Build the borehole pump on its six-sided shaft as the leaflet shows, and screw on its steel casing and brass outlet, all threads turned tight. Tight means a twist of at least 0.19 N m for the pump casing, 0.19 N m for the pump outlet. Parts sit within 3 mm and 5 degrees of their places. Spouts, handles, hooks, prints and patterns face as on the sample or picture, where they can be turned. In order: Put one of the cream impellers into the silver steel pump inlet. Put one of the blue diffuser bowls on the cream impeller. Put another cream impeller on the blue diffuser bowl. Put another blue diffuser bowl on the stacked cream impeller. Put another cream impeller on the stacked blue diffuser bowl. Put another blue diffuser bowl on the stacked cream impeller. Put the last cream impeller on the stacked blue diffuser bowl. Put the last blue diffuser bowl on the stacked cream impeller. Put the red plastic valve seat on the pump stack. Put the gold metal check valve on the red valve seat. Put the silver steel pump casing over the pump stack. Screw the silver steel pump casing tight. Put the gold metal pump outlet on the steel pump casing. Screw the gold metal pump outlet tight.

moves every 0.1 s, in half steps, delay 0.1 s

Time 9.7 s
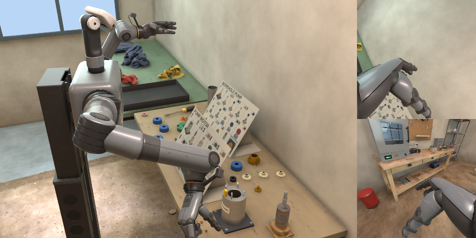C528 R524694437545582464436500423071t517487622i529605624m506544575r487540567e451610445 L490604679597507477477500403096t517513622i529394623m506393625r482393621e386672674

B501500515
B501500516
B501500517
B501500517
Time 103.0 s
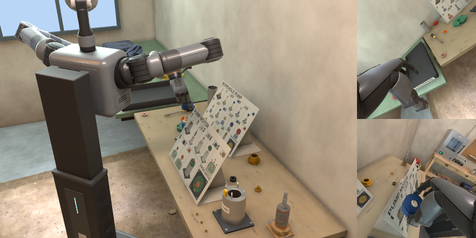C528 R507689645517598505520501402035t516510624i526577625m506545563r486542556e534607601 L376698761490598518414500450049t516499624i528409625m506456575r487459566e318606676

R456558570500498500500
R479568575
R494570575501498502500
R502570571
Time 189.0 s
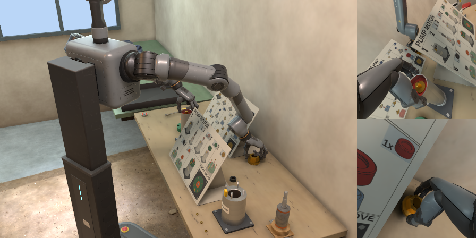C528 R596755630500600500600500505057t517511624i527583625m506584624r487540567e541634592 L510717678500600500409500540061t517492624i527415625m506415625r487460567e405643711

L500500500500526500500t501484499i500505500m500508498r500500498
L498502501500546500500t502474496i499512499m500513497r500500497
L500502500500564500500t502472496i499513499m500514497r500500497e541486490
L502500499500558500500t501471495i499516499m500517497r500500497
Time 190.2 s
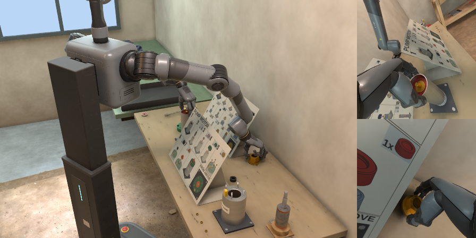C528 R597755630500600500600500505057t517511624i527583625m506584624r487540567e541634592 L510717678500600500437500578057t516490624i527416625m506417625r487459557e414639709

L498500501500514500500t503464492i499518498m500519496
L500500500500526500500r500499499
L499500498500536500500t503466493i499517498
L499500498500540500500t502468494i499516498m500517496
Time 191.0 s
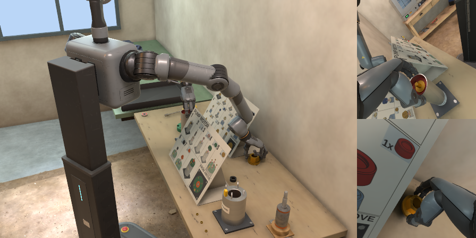C528 R596755630500600500600500505057t517511624i527583625m506584624r487540567e541634592 L510717678500600500483500599057t516490624i527416625m506417625r486457556e426641702

L500500500500544500500
L500500500500542500500t503473496i499513499m500515497
L499500498502542499500t503471495i499515499m500516497
L497500500503540500500t503469495
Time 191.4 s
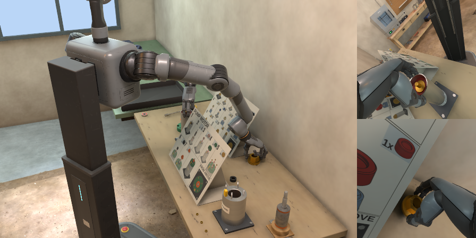C528 R597755630500600500600500505057t517511624i527583625m506584624r487540567e541634592 L510717678501600500516500599057t516490623i527416625m506417625r486457556e435640694

L497500500501526502500
hold
L498500501500502500500
Lt502470495i499514499
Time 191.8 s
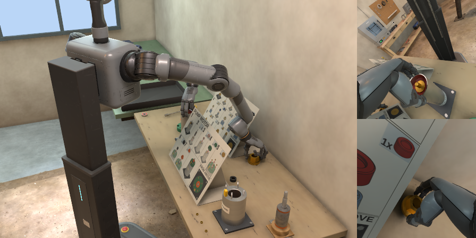C528 R597755630500600500600500505057t517511624i527583625m506584624r487540567e541634592 L510717678500600500528500596057t517490624i527416625m506417625r486457556e438639691

hold
Lt501476497i499511499m500512498
Lt500491500i500504500m500505500
Lt500501500i500499500m500499500
L497500503500498500500t500501500i500499500m500499500
Lt500501500i500498500m500498500
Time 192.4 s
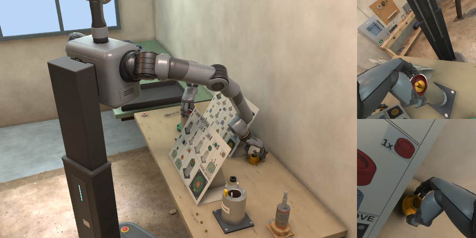C528 R597755630500600500600500505057t517511624i527583625m506584624r487540567e541634592 L510717678500600500528500596059t517491624i527415625m506416625r486457556e439639690

L498500501500494500500t500502500i500498500m500498500
L500500500500486500500t500505500i500495500m500496500r500500501
L500500500500464500500t500507500i501493500m500492500r500501505e465500536
L500500500500438500500i500495500m500494500r500503506
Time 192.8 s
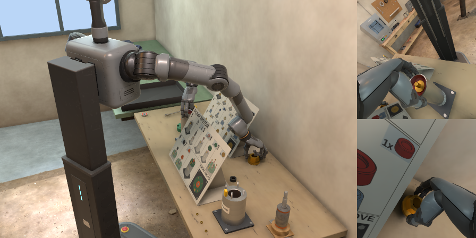C528 R597755630500600500600500505057t517511624i527583625m506584624r487540567e541634592 L510717678500600500522500598065t516494624i527412625m506413625r486457557e437640692

L498498501500426500500t501502500i500499500m500497500r500502507
L497498500499426498500r500501505
L497498500499434498500m500501500r500500504e436496542
L499498498497446500500
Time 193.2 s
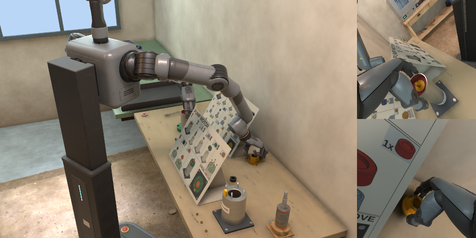C528 R596755630500600500600500505057t517511624i527583625m506584624r487540567e541633592 L510717679500600501466499594075t517499624i528408625m506407625r487460565e420640706

L502498499499464498500
L500502497499480498500
hold
L498500501
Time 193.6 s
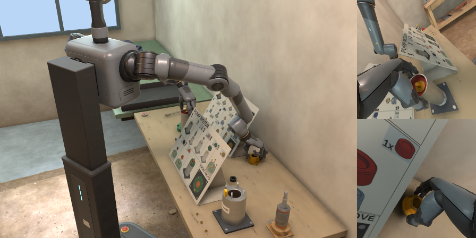C528 R596755630500600500600500505057t517511624i527583625m506584624r487540567e541634592 L510717678500600500445500583074t517499624i528408625m506408625r487460567e415640708

hold
hold
L500500500t500498500i500501500m500502500
L501500502t500492500i499507500m500507500
Lt500488500i499511500m500512500
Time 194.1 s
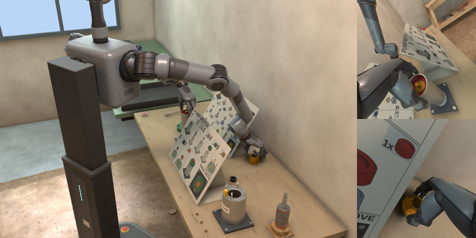C528 R596755630500600500600500505057t517511624i527583625m506584624r487540567e541634592 L510717678500600500444500583073t517498624i528408625m506408625r487460567e415640708

Lt500494500i500505500m500506500
Lt500494500i500502500m500502499r500500499
L498500501501504502500t501481498i499508500m500508498r500500497
L498498501500514500500t502468495i499514499m500514497
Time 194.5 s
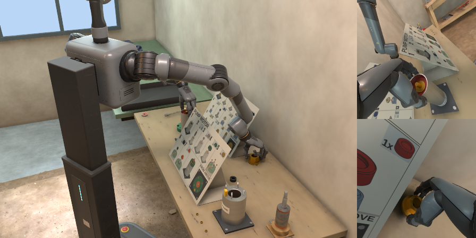C528 R597755630500600500600500505057t517511624i527583625m506584624r487540567e541634592 L510717678500600500444500583060t517491624i527414625m506415625r487460566e415640708

L500498500500524500500t502468494i499516499m500516497r500500497
L500498497500536500500t501466493i498520498m500519496r500500497
L500500497500546500500r500500497e542498476
L499500498500550500500r500500497
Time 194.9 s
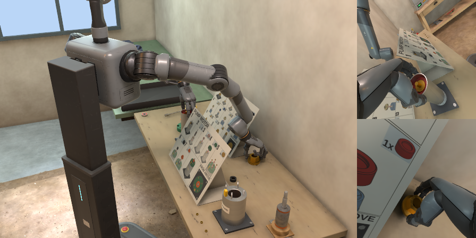C528 R596755630500600500600500505057t517511624i527583625m506584624r487540567e541634592 L510717679500600500460500592057t518488624i527415625m506416625r487460562e419641706

L499500498502548499500t501466492r500500497
L499500498500536500500
L497500500500526500500r500499498
L496500501500490500500t496465492
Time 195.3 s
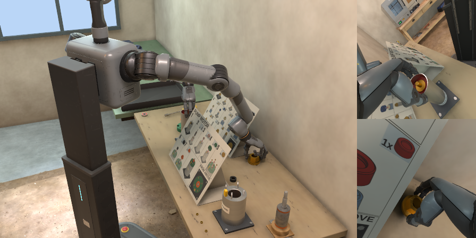C528 R597755630500600500600500505057t517511624i527583625m506584624r487540567e541634592 L511717678500600500490500600056t522489624i527415625m506417625r487460559e428640700

Lt493465492m500516496r500499499
hold
Lt498466492i499519498m500518496r500499499
L500500500500504500500
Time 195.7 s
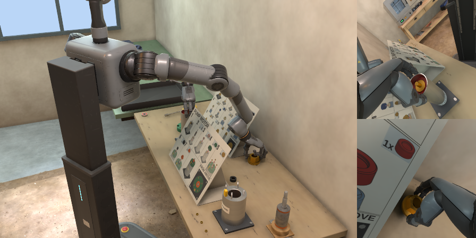C528 R596755630500600500600500505057t517511624i527583625m506584624r487540567e541634592 L510717678501600500485500599056t519489624i527415625m506416625r487459557e427641701

Rt500505500i499494500m500495500 Lt498482498i499510500m500509499
R497500500t500511500i499489500m500489500 Lt499500500i500500501m500500501r500501501
Rt500511500i499489500m500489500 Lt500501500i500499500m500499500
R497500500t500503500i500499500m500499500r500500499 Lt500501500i500499500m500499500
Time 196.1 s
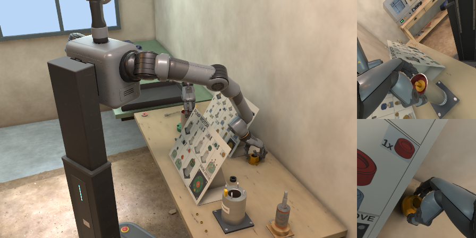C528 R596755630500600500600500505043t517517624i526577625m506577625r487540567e541634592 L510717678501600500485500599059t519490624i527414626m506415626r487459557e427641701

Rt501507499i500498500m500499499r500500497 Lt500501500i500498500m500498500
Rt501515497i500494499m500495498 Lt499502500i500498500m500498500
Rt501516497i499493499m500493498r500500497 L497490500t499510499i501492499m500492499r500500503
Rt501519496i499488498m500489498r500500497 L499474498t498510499i501491499m500490499r500501506
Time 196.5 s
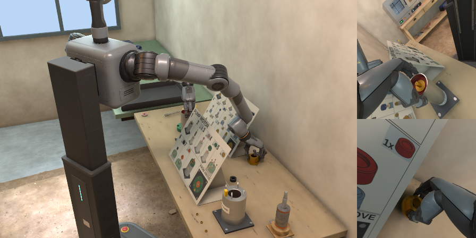C528 R596755630500600500600500505040t517520623i526576625m506576624r487540564e541633592 L510717678500600500486500599064t519493624i527411625m506412625r487459558e426641701

Rr500500497 L497460500500496500500t499507500i501495500m500494500
Ri499488498r500500497 L491452502497488500500t499502500i500499500m500499500r500500505e476476527
R500492500r500500497 L484460506493480501500i500503500
R500482500 L478482508490472500500i500502500r500500503
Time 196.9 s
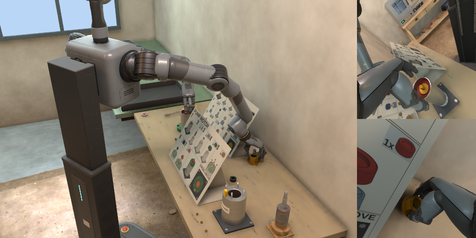C528 R596755630500600500600500505039t516520624i526575625m506575624r487540561e541633592 L510709678501600499482501598080t517501623i528404625m506405625r487460564e423637705

R500460500500502500500r500501498 L474498509490466500500
R500434500500504500500 L471500509490466500500
R502408499500508500500 L469500507490466500500
R503396495500516500500t502520495r500501499 L472500507490466500500
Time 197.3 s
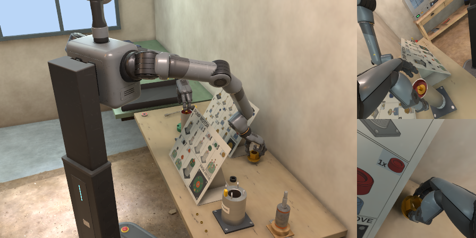C528 R596748630500600500600500504039t516520624i526575625m506575625r487541558e543626590 L505707680501600492459507591079t517501623i528406625m506406625r487460567e412638711

R504394492500520500500 L472500507490466500500e447496518
R502394493500520500500 L472502507488466502500e447496515
R503394495500522500500 L472502507490466500500e448496512
R503392495500522500500 L472502507490466500500e446494510
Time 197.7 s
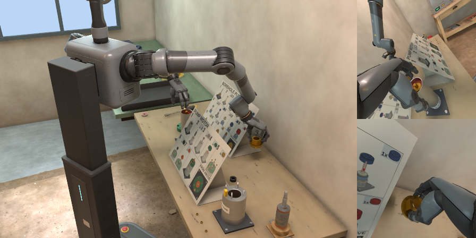C528 R597725628500600500600500491039t516520624i526575625m506575625r487542557e545610581 L499707682503599485437513576079t517501623i528406625m506406625r487460567e399637715

R499392496500522500500 L472500507490466500500e450492508
R493394498500522500500 L472500507490466500500e451488507
R478402508498524501500 L471502509490466500500e450488505
R454416522498526501500 L471502509490466500500
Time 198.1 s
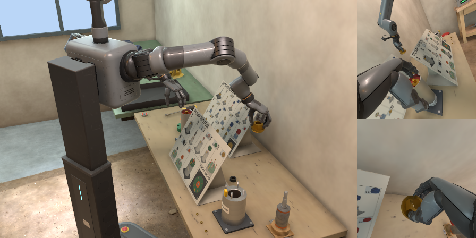C528 R597703627500600500597500474039t516520623i526575625m506575625r487542557e543598572 L493707683507598479419518556079t517501623i528406625m506406625r487460567e388635717

R432436537500526500500 L472502507490466500500
R418458545500524500500 L472502507490466500500
R410472548499522498500e500484547 L472502507490466500500
R407478551499522498500 L471500506490466500500
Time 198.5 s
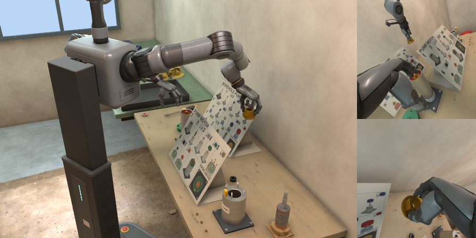C528 R583689634500600500590500457039t516520623i526575625m506575625r487542557e541592573 L488708685513596475407521531079t517501623i528406625m506406625r487460567e377633717

R409480549498522501500 L473500504490468500500
R409480549500522503500 L474504503489466499500
R409480549500520500500 L476508502490466500500
R407480548500520500500 L477510501490466500500
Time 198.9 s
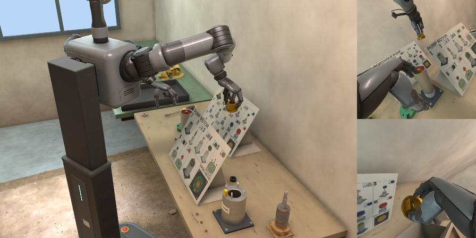C528 R563685644500600500582500442039t516520623i526575625m506575625r487542557e541590584 L482708686520594472403522505079t517501623i528406625m506406625r487460567e364640712

R409480547500522500500t503519496m500490497r500501499e486496568 L480512498490466500500
R410480548500522500500 L483518496490466500500
R410480548500520500500 L488522495492466499500
R410482545500520500500 L489522493493466501500
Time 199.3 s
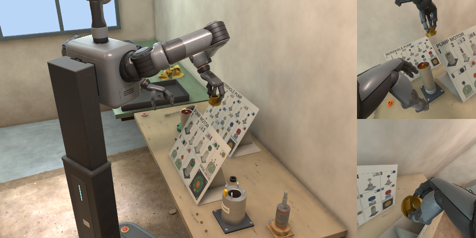C528 R543681655501600500571499430039t517520624i526575625m506575625r486543556e538590599 L478711685527592470405520477079t517501623i528406625m506406625r487460567e354654700

R410486545500522500500 L488524492491466502500
R410494548501522502500 L488524489490466500500
R414512550501522502500 L490524490490464500500
R420532548500522500500 L488524492490464500500e492546418
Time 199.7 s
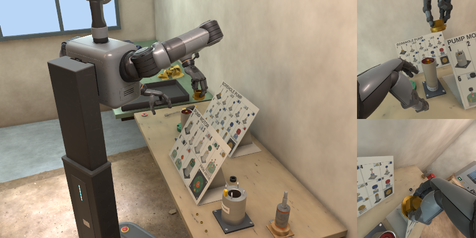C528 R523679665500600500559500419039t517520624i526575625m506575625r486543556e533593614 L476716684534590471414517452079t517501623i528406625m506406625r487460567e349668683

R429550546500522500500 L488524492491466502500
R439566542501522502500 L490524490493466501500
R446572539501520502500 L491524489492466499500
R454568535503518500500 L490524488490466500500
